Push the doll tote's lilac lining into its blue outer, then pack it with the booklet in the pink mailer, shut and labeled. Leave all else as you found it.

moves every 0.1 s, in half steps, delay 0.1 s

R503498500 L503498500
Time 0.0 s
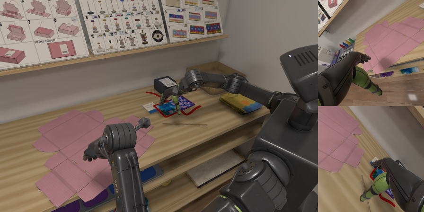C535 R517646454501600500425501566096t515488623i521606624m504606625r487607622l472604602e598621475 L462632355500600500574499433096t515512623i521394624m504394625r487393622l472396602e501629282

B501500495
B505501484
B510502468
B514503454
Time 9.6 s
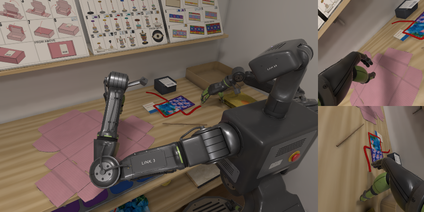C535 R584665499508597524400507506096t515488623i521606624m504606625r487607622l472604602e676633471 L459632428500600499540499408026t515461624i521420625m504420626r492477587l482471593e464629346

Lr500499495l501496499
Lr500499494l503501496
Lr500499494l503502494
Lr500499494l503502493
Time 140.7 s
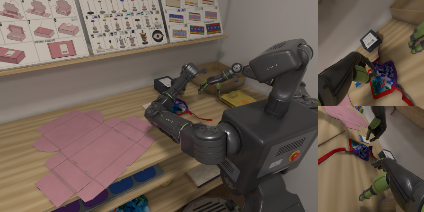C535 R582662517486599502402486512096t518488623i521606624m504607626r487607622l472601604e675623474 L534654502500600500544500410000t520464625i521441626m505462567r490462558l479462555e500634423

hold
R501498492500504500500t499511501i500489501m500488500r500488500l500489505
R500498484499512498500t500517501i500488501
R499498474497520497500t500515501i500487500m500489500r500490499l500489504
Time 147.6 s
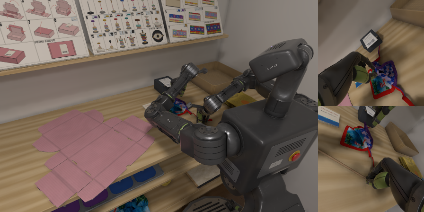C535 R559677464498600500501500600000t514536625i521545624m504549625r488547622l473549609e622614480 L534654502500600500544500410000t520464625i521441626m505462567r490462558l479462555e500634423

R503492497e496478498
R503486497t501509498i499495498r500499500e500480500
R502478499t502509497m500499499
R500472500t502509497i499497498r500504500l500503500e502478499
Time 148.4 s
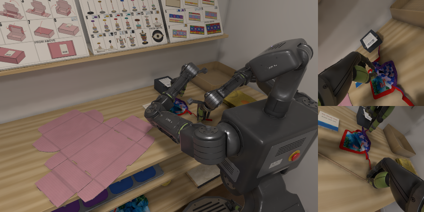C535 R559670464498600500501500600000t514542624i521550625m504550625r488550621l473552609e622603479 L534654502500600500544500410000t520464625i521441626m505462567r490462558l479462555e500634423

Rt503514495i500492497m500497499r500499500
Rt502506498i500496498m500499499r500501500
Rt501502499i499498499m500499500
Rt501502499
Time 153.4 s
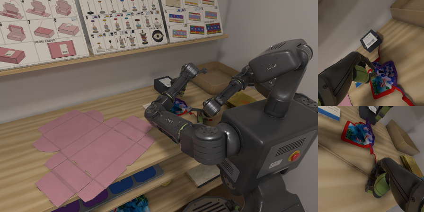C535 R560682463500600500501500600010t518529607i518565608m506544574r490540566l479539560e619610479 L534654502500600500544500410000t520464625i521441626m505462567r490462558l479462555e500634424

hold
R502500499
R502500499499500498500
hold
hold
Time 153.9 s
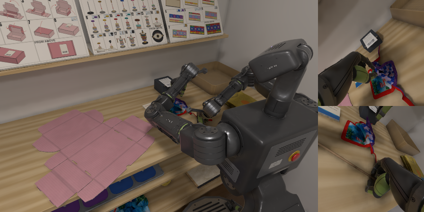C535 R560682463500600500501500600009t518529606i518564607m506544574r490540566l479539560e619610479 L534654502500600500544500410000t520464625i521441626m505462567r490462558l479462555e500634424

Rt500505500i501496501
hold
Ri501495501
Rt500502500i500495500
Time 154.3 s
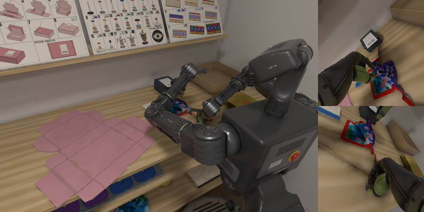C535 R560682464500600500501500600004t518533607i519561608m506543574r490540566l479539560e619610479 L534654502500600500544500410000t520464625i521441626m505462567r490462558l479462555e500634424

Ri500495500
Rt500502500i500495500
Rt500502500i501495501
Rt500503500i501496500
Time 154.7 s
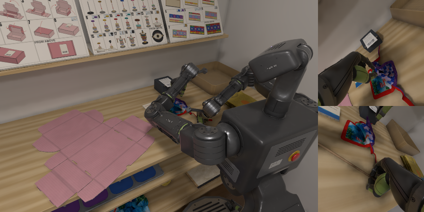C535 R560682464500600500501500600000t518535607i519555608m506543574r490540566l479539560e619610479 L534654502500600500544500410000t520464625i521441626m505462567r490462558l479462555e500634424

Rt500503500i500496500
Rt500500499i500499499
Rt500503497i500496497m500500498r500500498l500500498
Ri501496497m500500497r500500497l501500497
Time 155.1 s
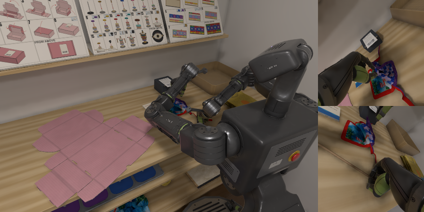C535 R560682464500600500501500600000t518536606i519553607m506543574r490540566l479539559e619610479 L534654502500600500544500410000t520464625i521441626m505462567r490462558l479462555e500634424

Rt501505498i501495498m500500497r500500497
Rt501505498i501494498m500500497r500500497l501500497
Rt501506498i501494497m500500497r500500497
Ri501493496m500500497r500500497l500500498
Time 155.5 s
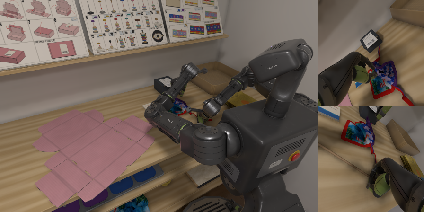C535 R560682464500600500501500600000t518537606i519553608m506544570r490540562l479539556e619610479 L534654502500600500544500410000t520464625i521441626m505462567r490462558l479462555e500634424

Rt501507497i502492496m500500497r500500497l500500498
hold
Rm500500497r500501498l500501498
hold
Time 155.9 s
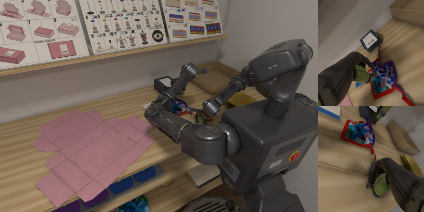C535 R560682463500600500501500600000t518537606i523551607m507544567r491540559l479539554e619610479 L534654502500600500544500410000t520464625i521441626m505462567r490462558l479462555e500634424

Rm500500497r499501498l500501498
hold
hold
R500498497t502508496i497494496m500501499r500502499l500501499
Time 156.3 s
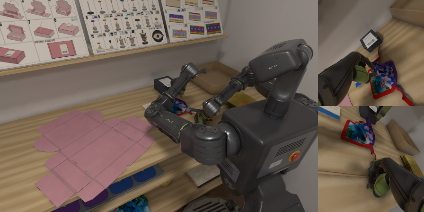C535 R560682463500600500501500600000t517537606i524551607m507544563r490541557l478541552e619610479 L534654502500600500544500410000t520464625i521441626m505462567r490462558l479462555e500634424

R500494497
R500490500
R500486500e499488498
R502482499e499482498
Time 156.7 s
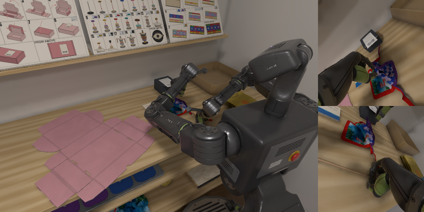C535 R560681463500600500501500600000t517537606i522551608m507545563r490542556l478542551e619609479 L534654502500600500544500410000t520464625i521441626m505462567r490462558l479462555e500634424

R502480499e503484500
R502478499e502488499
R502478499e506490500
R500480497
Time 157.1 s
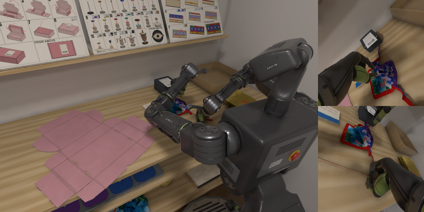C535 R560677463500600500501500600000t517537606i522551608m507545563r490542556l478542551e620607479 L534654502500600500544500410000t520464625i521441626m505462567r490462558l479462555e500634423

R500486497
Rt503508496
hold
hold
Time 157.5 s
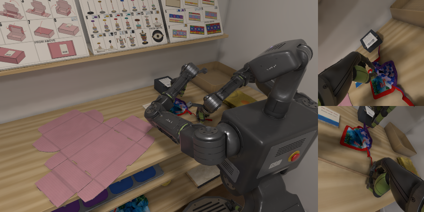C535 R560675463500600500501500600000t518537606i522552608m507545563r490542556l478542551e620605479 L534654502500600500544500410000t520464625i521441626m505462567r490462558l479462555e500634424

hold
Lt495508499i500494499m500502515r501505514l502504511
Lt496515500i500484500m499477552r499487551l500494540
Lt496525500i500477500m499450554r497449560l495465552
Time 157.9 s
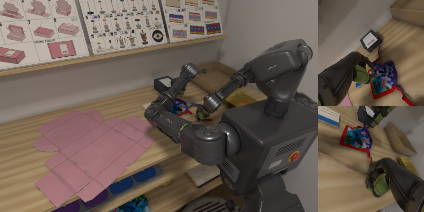C535 R560675463500600500501500600000t518537606i522552608m507545563r490542556l478542551e620605479 L534654502500600500544500410002t518468625i521437625m505465578r491467568l480466562e500634424

Lt498535500i500470501m499443535r496438543l492437535
Lt499533498i500472499m499451508r499451513l492443508
Li500482499m500474501r500477500l498472496
Lt500510498r501488499l500489495
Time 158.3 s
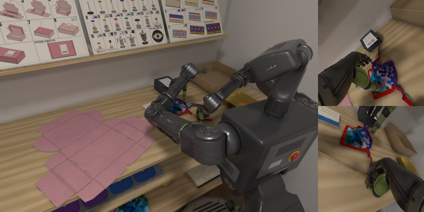C535 R560675463500600500501500600000t518537606i522552608m507545563r490542556l478542551e620605479 L534654502500600500544500410091t515507624i521401626m504400626r487404623l471404607e500634424

Li500496499m500497500r500492499l501494496
Lr500494499
hold
R503496500 L500498497500498500500r500499500l499496498
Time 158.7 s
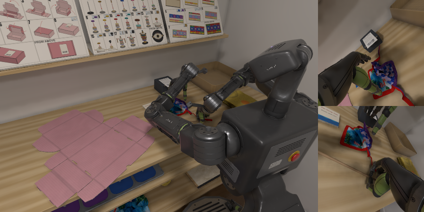C535 R560675463500600500501500600000t518537606i522552608m507545563r490542556l478542551e620605479 L534654502500600500544500410096t515512623i521395624m504394626r488393621l473399604e500634424

R514492507503498497500 L499502496501494502500
R527486514505496496500 L499508496501488502500
R549476524508494494500 L496516493504480502500e499498498
R568468534509492489500 L494522490505472503500e493490498
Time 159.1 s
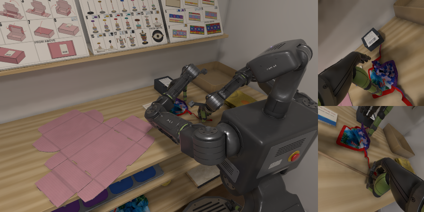C535 R564673466502600502499498600000t518537606i522552608m507545563r490542556l478542551e623604480 L533655501499600501550501413096t515512623i521395624m504394626r488393622l472396602e501635424

R579464544512490490500 L490524488505468503500
R581468550514486491500 L491526489504468505500
R580474555515482493500e610472494 L495520491504476505500
R579478556516478494500e615478484 L496512493503484503500e501496502
